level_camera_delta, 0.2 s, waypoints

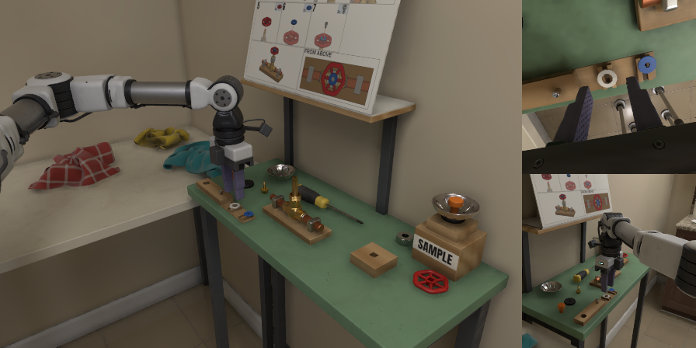R -79 431 840, 1 100 -1, 56 -1 -83, 38. Camera 485, -2 42 91, 100 4 0

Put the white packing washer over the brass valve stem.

R499511500500500500500
